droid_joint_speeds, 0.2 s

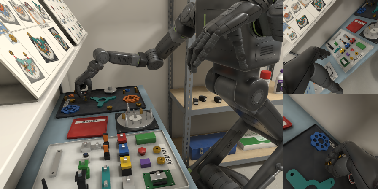R joints 25 40 -9 88 35 -67 12, 543 -410 773, 0 1 -100, 100 -9 0, 5, tips 15 36 124, 24 55 125, 6 57 126, -10 40 59, -21 40 54. L joints 63 89 -27 144 96 -78 33, 302 262 1053, -1 0 -100, -91 41 1, 96, tips 15 12 123, 21 -106 124, 4 -106 125, -13 -107 122, -28 -104 102. Torso joints 259. Base. Camera 648 648 1185, -34 -86 -38, -92 38 -4

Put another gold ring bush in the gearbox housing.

[-0.06, -0.04, -0.04, 0.60, -0.18, -0.42, 0.40, 1.00, 0.000, 0.000, 0.000, 0.000, 0.000, 0.000, 0.000, 0.000, 0.000, 0.000, 0.004, -0.006, -0.001, 0.003, -0.005, 0.00, 0.00, 0.00, 0.00, 0.00, 0.00, 0.00, 0.00, 0.000, 0.000, 0.000, 0.000, 0.000, 0.000, 0.000, 0.000, 0.000, 0.000, 0.000, 0.000, 0.000, 0.000, 0.000, 0.000, 0.000, 0.000, 0.00]
